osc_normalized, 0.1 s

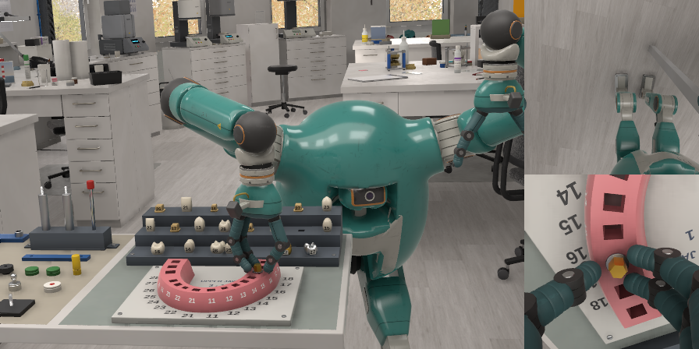R 603 -254 62, 0 -1 -100, -53 -85 1, 17, tips 0 -17 145, 12 19 147, -12 16 146. L 499 199 208, 0 0 -100, 0 -100 0, 126, tips 0 75 145, 12 -74 147, -12 -74 147. Base. Camera 1867 -270 510, -97 2 -22, 3 100 -4

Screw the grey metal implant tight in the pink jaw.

[0.000, 0.000, 0.000, 0.000, -0.001, 0.041, 0.72, 0.000, 0.000, 0.000, 0.000, 0.000, 0.000, 0.000, -0.020, -0.001, 0.000, 0.000, 0.000, 0.000, 0.000, 0.000, -1.00, 0.000, 0.000, 0.000, 0.000, 0.000, 0.000, 0.000, 0.000, 0.000, 0.000, 0.000, 0.000]
